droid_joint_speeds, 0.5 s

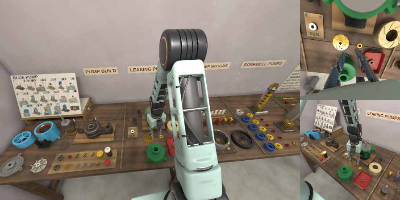R joints 2 38 2 120 -4 23 -14, 440 -4 83, -1 0 -100, 29 -96 0, 41. Torso joints 436. Base. Camera 2 119 779, 73 -14 -66, -19 -98 0

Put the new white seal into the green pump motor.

[-0.42, 0.26, -0.02, -0.50, 0.05, 0.24, 0.35, 0.70, 0.000, 0.000, 0.000, 0.000]
